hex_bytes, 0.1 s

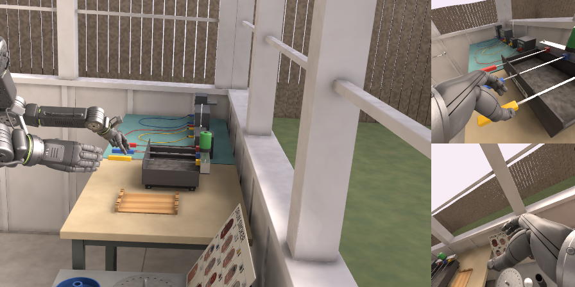R -273 356 1057, 21 34 92, 98 0 -22, 64, tips 13 1 105, 18 78 106, 3 78 105, -10 78 102, -23 79 90. L -313 616 1874, 50 86 1, 2 0 -100, 35, tips 12 -16 104, 20 -63 105, 6 -63 106, -9 -34 55, -18 -33 50. Base. Camera 753, 2 29 96, 100 -7 0

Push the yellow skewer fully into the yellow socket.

8008008008008008003298008008008008008008008008008008008008008008007EE80379C80080080080E800800800800800800800800800800800800800800800800800800
